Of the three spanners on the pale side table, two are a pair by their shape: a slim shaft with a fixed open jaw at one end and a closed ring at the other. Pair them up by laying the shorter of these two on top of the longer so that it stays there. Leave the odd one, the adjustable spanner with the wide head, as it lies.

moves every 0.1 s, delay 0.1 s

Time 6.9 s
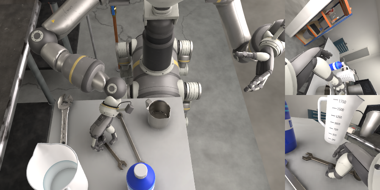C557 R471716335523586454420490440013t514521591i514558591m505537563r491534555l482533550e414672413 L571650366405492469473467591081t513510603i518411604m503411605r489410602l476412586e607715443

R500506500
R500503500
hold
Rt500501500i500499500
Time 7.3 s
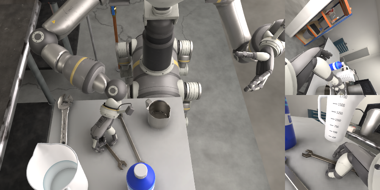C557 R471718335523586454420490440013t515522590i514558591m505537563r491534555l482533550e414672412 L571650367405492469473467591081t513510603i518411604m503411605r489410602l476412586e607715443

Rt500504500i501495500
hold
Ri500495500
Rt499502501i500495500
Ri500495501
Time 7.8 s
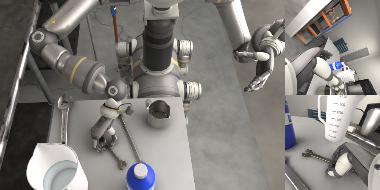C557 R471718335523586454420490440006t516526590i515553591m505537563r491534555l482533550e414672412 L571650367405492469473467591081t513510603i518411604m503411605r489410602l476412586e607715443

Rt499502500i501495500
Rt499502500i501495500
Rt499503500i501494499
Rt499501499i500497498m500500499
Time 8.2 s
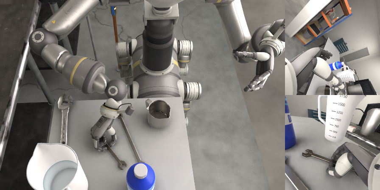C557 R471718335523586454420490440002t515527590i516547592m505537563r491534555l482533550e414672412 L571650367405492469473467591081t513510603i518411604m503411605r489410602l476412586e607715443

Rt500508496i501492494m500500498r500500498l500500498
Rt501514492i503487490m500500497
Rt501516492i503486490m500500497r500500497l501500498
R500500500t501517492i503484490m500500497l501501498
R500498500t501517491m500500497r500500498
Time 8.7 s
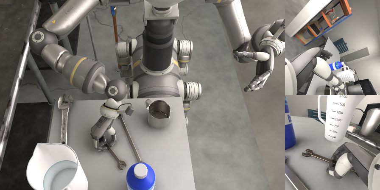C557 R471718335523586454420490440002t515527590i516547592m505537559r492534553l482533548e414672412 L571650367405492469473467591081t513510603i518411604m503411605r489410602l476412586e607715443

R500495499i503484489r500500498l500500498
R500492499t501512493i502488492m500500497r500500498l500500498
R500489500t501508496i501492495r500500498
R502487501m500500498r500500498l500500498
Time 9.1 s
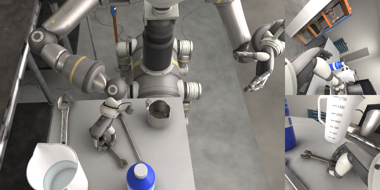C557 R471715335523586454420490440001t515527591i516547592m505537556r492534550l482533546e414671412 L571650367405492469473467591081t513510603i518411604m503411605r489410602l476412586e607715443

R507485501501502500500m500500498r500501498
R512484502502504499500t501511494i502490493m500500498r500501498l500501498
R518485504502506498500t501512493i502488492m500501498
R523488505502507497500t502514492i503487491r500501499
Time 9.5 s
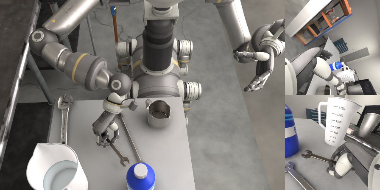C557 R475709335522586455418491444001t515527591i516546592m505537554r492535548l482534544e416670410 L571650366405492469473467591081t513510603i518411604m503411605r489410602l476412586e607715443

R526492505502507497500t502515491i502486490r500501499l500501499
R527497505501507497500t502517490i502484489e522500482
R524501504501506498500e520495483
R519505503502505498500e517493486
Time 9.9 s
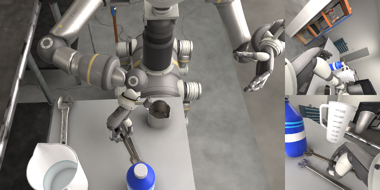C557 R487706338521586454412497453002t515527591i516546592m505538553r492536547l482535543e427670401 L571650366405492469473467591081t513510603i518411604m503411605r489410602l476412586e607715443

R512507503i503485489e512495491
R507507502500502499500e507497495
hold
R501501500
